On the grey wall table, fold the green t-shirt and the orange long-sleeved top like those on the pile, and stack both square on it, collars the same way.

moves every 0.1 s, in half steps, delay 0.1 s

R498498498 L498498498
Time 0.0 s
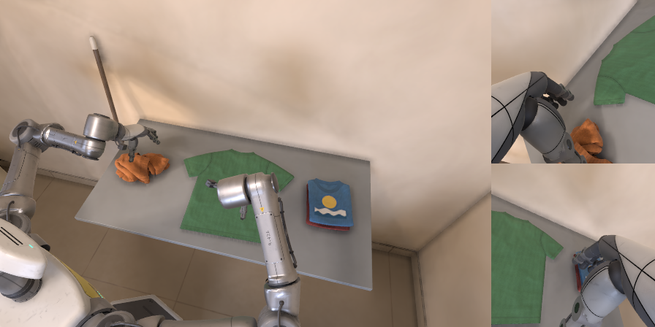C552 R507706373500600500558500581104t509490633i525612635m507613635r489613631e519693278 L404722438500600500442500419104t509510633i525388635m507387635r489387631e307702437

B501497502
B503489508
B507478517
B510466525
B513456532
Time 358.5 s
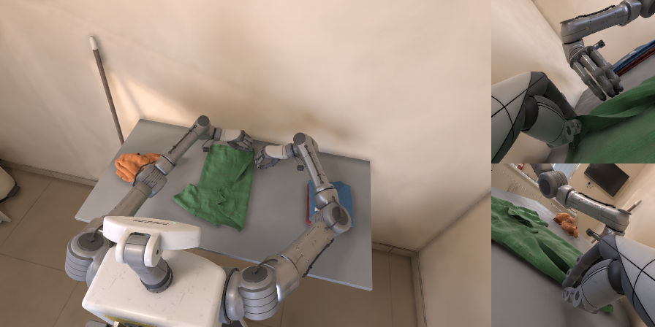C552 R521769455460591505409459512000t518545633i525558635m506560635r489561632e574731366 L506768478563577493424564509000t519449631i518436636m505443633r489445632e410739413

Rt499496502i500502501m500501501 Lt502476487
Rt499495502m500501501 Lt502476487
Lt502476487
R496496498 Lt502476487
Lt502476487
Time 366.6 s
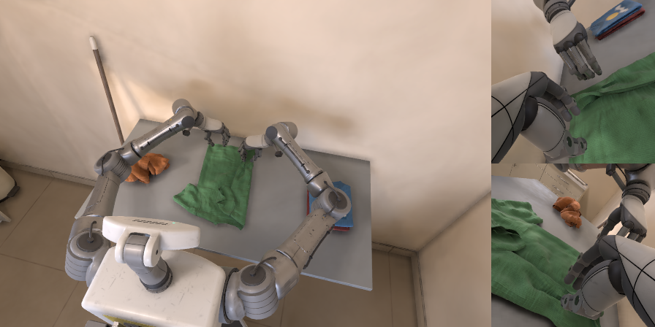C552 R506757457483599503403483519016t516534634i524567636m506567635r489567632e572717373 L472752474510599501401510491035t514475634i525423635m507424635r489423631e378725418

hold
hold
hold
R496500498500500498500 L506498466500504502500t500498500i500501500r500501500
R494502498 L514500435500506502500i500502500m500502500r500502500e488506497
R492502498500498496500 L519502419500508502500t500496499m500501500
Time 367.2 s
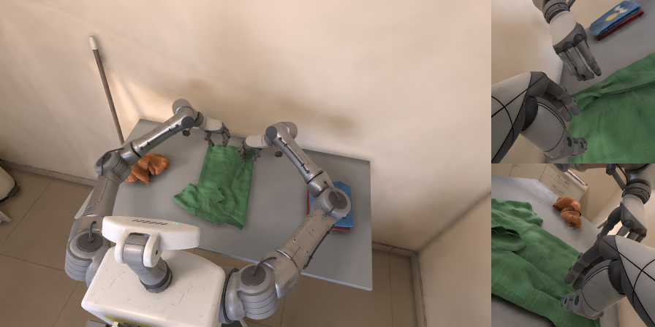C552 R505757457484599503403484519016t516534634i524567636m506567635r489567632e571717373 L473752470509600501401509493034t515474634i525423635m507424635r489424631e376726417

R494502498500498496500 L519500419500508502500t501492498i499505499m500503499r500502500
R494502498500498496500 L519502419500508504500t500499500i500502500m500502500
R494502498500498496500 L519504421498508504500t500496500i500503500r500502500
R494502500500498496500 L519502421498508502500t499503501i500499501
R494504500 L519500421498508502500t500501500i500500501r500503500
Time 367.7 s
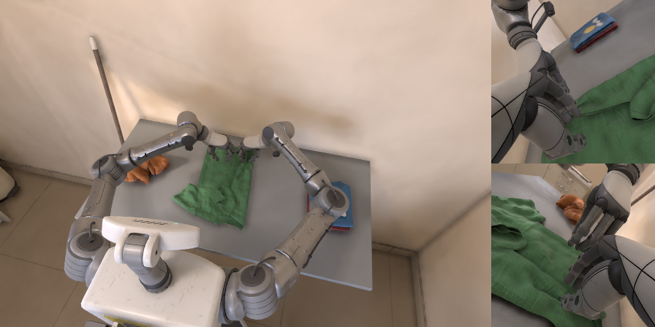C552 R504758456487599502402487517016t516534634i524567636m506567635r489567632e570717374 L478753451507600501400507499027t515470634i525427635m506427635r489426631e373728416

R494504498500500496500 L519502421500510502500t500495499i500504499m500502499r500502500
R494504498500498496500 L519504421500510502500t500499500i500503499m500501500
R494506500500498496500 L518510425498506502500i500503499r500501500
R494508500500498496500 L520516429498506502500t500495499i500504499m500502500r500502500
R494510498498498496500 L520522433t500501500i500500501m500501500
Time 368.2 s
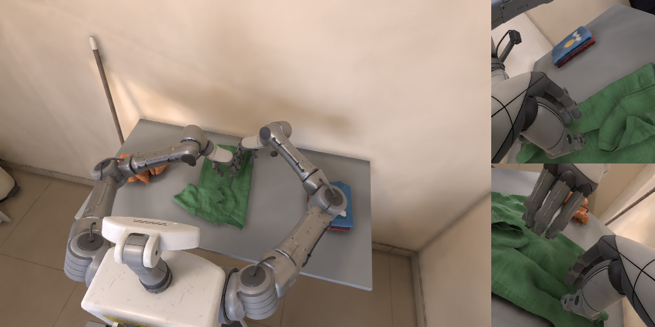C552 R503760457490599502402490516016t516534634i524567636m506567635r489567632e569717375 L483754431505600500400505506023t516468634i525430635m506428635r489429631e374731415

R494508498498498496500 L520524433500506502500t500499500i500501500m500504500r500502500
R494508498500498496500 L518522433t500496499i500501500m500501500
R496510498500498496500 L518522433500504500500t500501501i500501500r500501500
R496510498500498496500 L518522433500506500500t500500501i500501500m500502500r500501500
R494512500500498496500 L518526437t500495498i500503499m500503499r500501500
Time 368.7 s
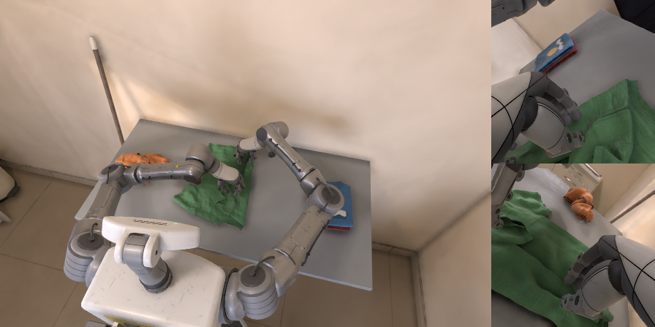C552 R502763457494600501401494514016t516534634i524567636m506567635r489567632e567718377 L489761412504600500401504511018t516465634i525432635m506430635r489432631e379739413

R494526500500498496500 L513540455t500499500i500501500m500501500
R494540498 L506552474t500498500
R494530498500500498500 L501538490500502500500t500492498i499503499m500502499
R496512498500500498500 L498514496t500502501i500500501m500500501
R498498498 Li500499501m500501501
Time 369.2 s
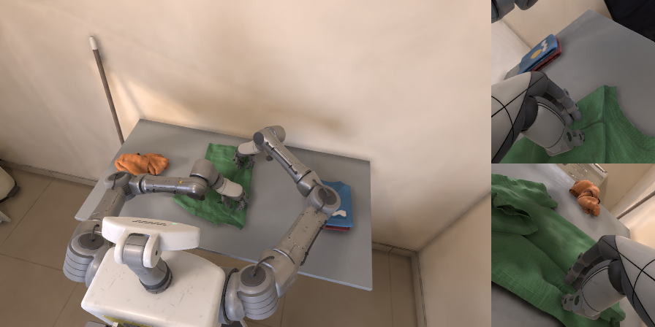C552 R501770457496600501401496513016t516535634i524567636m506567635r489567632e565721377 L491771404503600500401503513009t517460633i524435634m506433634r489432631e381745411

Lm500500501
hold
hold
R500500500 L500498502
L500500502
hold
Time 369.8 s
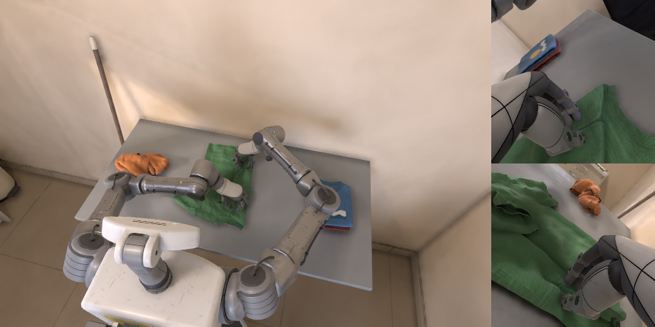C552 R501770457497600501401497513016t516535634i524567636m506567635r489567632e565721377 L491770404503600500401503513016t516466635i525433636m506433635r489432631e381745411

hold
hold
R504500496 L506498496
R510500497 L514498497
R514498497 L518498495
R514498497 L518498495
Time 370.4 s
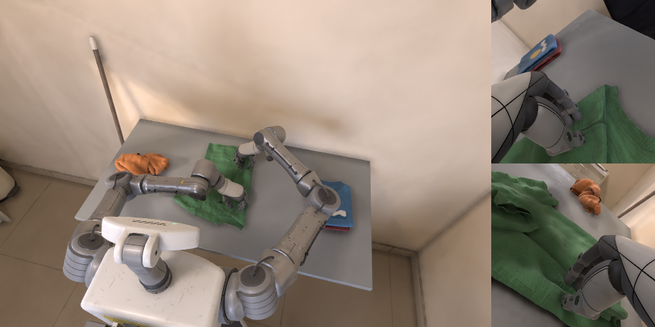C552 R502771457497600501401497513016t516535634i524567636m506567635r489567632e565721377 L493771404503600500401503513016t516466635i525433636m506433635r489432631e382745411

R514498495 L518498495
R512498495 L518498495
R512496497 L518498495
R512498497e500496502 L516498495
Re500492502
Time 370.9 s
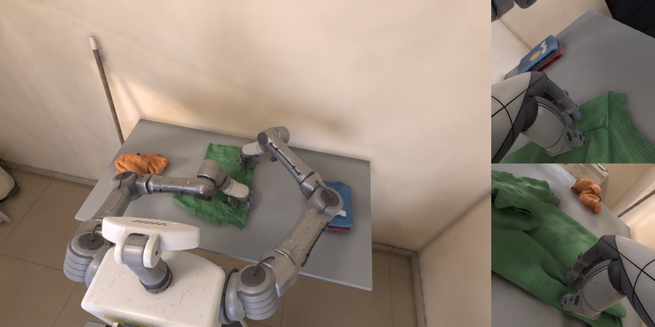C552 R506771456497600501401496513016t516535634i524567636m506567635r489567632e567721376 L498771403503600500401503513016t516466635i525433636m506433635r489432631e388745411

L502498498
hold
hold
R500462498500504500500t500499500i500501500m500501500r500501500 L498460500500500504500t500501500i500499500m500499500
R498428500500510500500 L496428502500500508500
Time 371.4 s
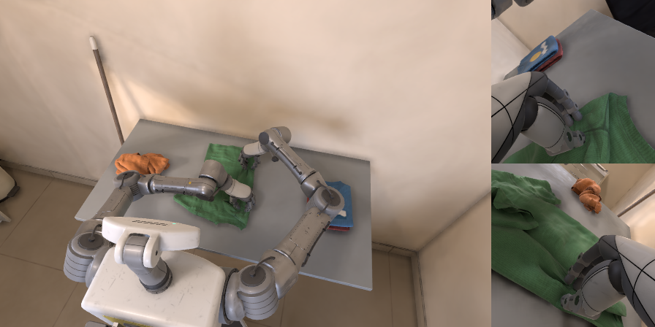C552 R507770456497600501401497513016t516535634i524567636m506567635r489567632e568718375 L499770403503600499401503513016t516466635i525433636m506433635r489432631e390743412

R490430505500518500500t499496500i500504500m500504500r500504500 L480428505502504508500t499504500i500496500m500496500r500496500
R477458511500524502500t500499500i500501500m500501500r500501500 L461452510502508506500t500501500i500499500m500499500r500499500
R471474514500528502500t499496500i500504500m500504500r500504500 L449464517500508504500t499503500i500497500m500497500r500496500
R469476514502530502500t500499500i500501500m500501500r500501500 L449468517500510504500t500501500i500499500m500499500r500499500
R471474512502530502500t499496500i500504500m500504500r500504500 L451468515502510506500t499504500i500496500m500496500r500496500
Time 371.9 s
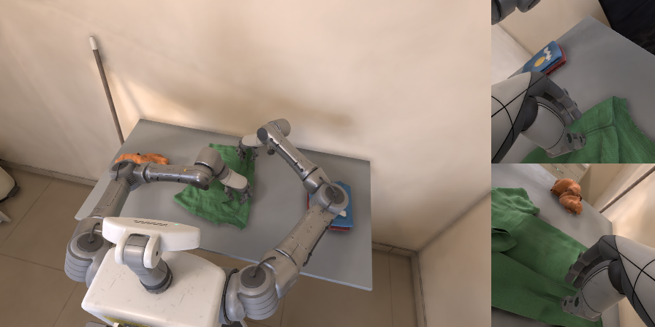C552 R504758459496600501405496530022t515532634i525570636m506569635r489570632e569714375 L493756406498600500401498517021t515468635i525431636m506431635r489430631e386733416

R475476511502528502500m500503500 L455468511502508506500r500497500
R484484507502518500500 L472480506500506504500i500497500m500497500
hold
L498498500
hold
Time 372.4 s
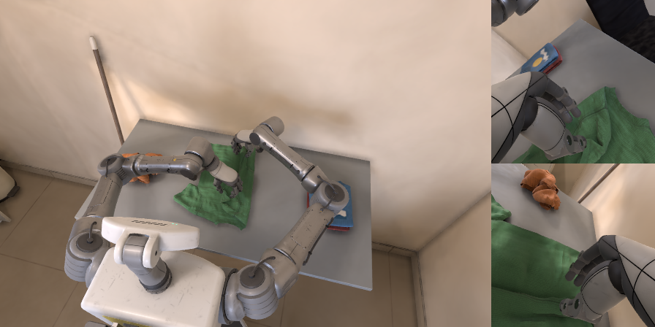C552 R499753462496600503412495548029t515528634i525573636m506574635r489574632e569711376 L484751409495600501403495523029t515472635i525426636m507426635r489426631e380728417

hold
Le488464507
Le479428513
Le477410513
L500498498e481410509
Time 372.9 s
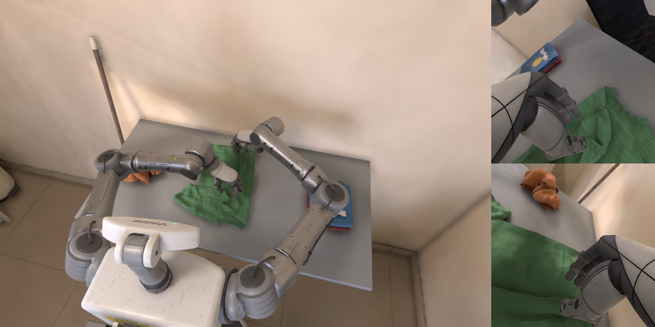C552 R499754462496600503412495547029t515528634i525574636m506574635r489574632e570711376 L484751409494600501403494523030t515472635i525426636m507426635r489426631e377715419

Le488414505
L498498500e494446502
Le498480500
hold
hold
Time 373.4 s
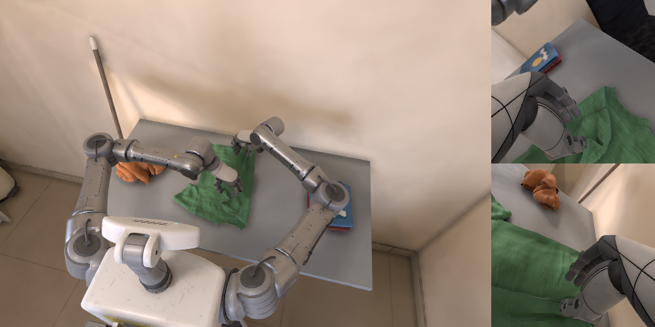C552 R499753462495600503412495547029t515528634i525574636m506574635r489574632e569711375 L484751409494600501403494523030t515472635i525426636m507426635r489426631e375703420

hold
R484498507500514500500t500499500i500501500r500501500 L480498503500504498500
R469498516500528500500 L461498508500510496500
R457496522500534500500m500501500 L451498511498514496500t500501500i500499500m500499500r500499500
R459496522500534500500t500499500 L451498511498514498500i500500499m500500499
